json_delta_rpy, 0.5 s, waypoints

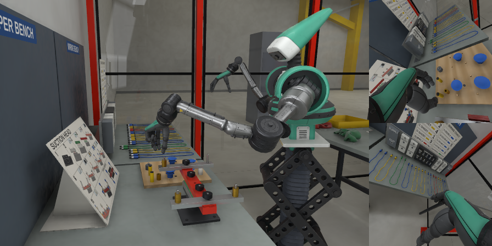R 377 -481 304, 0 0 -100, 100 0 0, 96, tips 15 -12 123, 21 106 124, 4 106 125, -13 107 122, -28 104 102. L 563 340 143, 1 -3 -100, -73 68 -3, 30, tips 15 -25 124, 24 -69 125, 6 -69 125, -10 -40 66, -22 -39 59. Base. Camera 279 1348 463, 18 -96 -20, -98 -18 1

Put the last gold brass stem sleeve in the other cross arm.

{"right": {"position": {"x": -0.1, "y": 0.0, "z": 0.0}, "thumb": {"thumb_x": -0.1, "thumb_y": 0.0, "thumb_z": 0.0}}, "left": {"position": {"x": 13.9, "y": -25.7, "z": -90.9}, "rotation": {"roll": 1.4, "pitch": 0.2, "yaw": -33.5}, "thumb": {"thumb_x": 0.1, "thumb_y": -0.3, "thumb_z": 0.0}, "index": {"index_x": 0.0, "index_y": -0.1, "index_z": 0.0}, "middle": {"middle_x": 0.0, "middle_y": -0.1, "middle_z": 0.0}, "ring": {"ring_x": -0.1, "ring_y": 0.1, "ring_z": -0.7}, "little": {"little_x": 0.2, "little_y": 0.0, "little_z": 0.0}}, "base": {"forward": -0.2, "left": 0.1, "turn_left": 0.0}}
